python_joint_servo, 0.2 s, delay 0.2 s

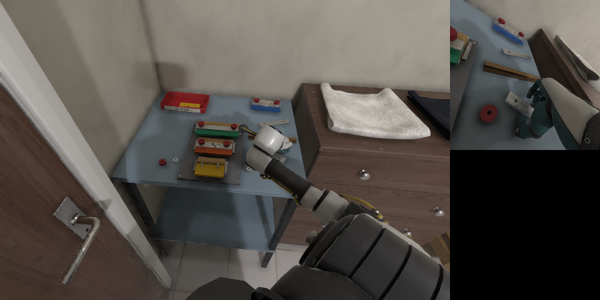R joints -3 45 98 2 -85 83, 383 -570 4, 3 -10 -99, 25 -96 10, 25, tips 16 19 107, 16 74 107, 6 44 74, -10 40 66, -21 39 59. Torso joints 358. Base. Head -39 44. Camera 68 -58 611, 53 -45 -72, -63 -77 2
arm.servo_j([-0.049, 0.783, 1.713, 0.035, -1.482, 1.442])
arm.gripper.move(0.025)
arm.move_thumb(0.016, 0.019, 0.107)
arm.move_index(0.016, 0.074, 0.107)
arm.move_middle(0.006, 0.044, 0.074)
arm.move_ring(-0.010, 0.040, 0.066)
arm.move_little(-0.021, 0.039, 0.059)
torso.move(0.358)
base.move(0.000, 0.000, 0.000)
head.move(-0.688, 0.771)

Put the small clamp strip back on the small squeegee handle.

arm.servo_j([-0.042, 0.765, 1.693, 0.019, -1.472, 1.440])
arm.move_thumb(0.017, 0.019, 0.106)
arm.move_index(0.016, 0.075, 0.108)
arm.move_middle(0.007, 0.043, 0.075)
arm.move_ring(-0.011, 0.040, 0.066)
head.move(-0.686, 0.772)
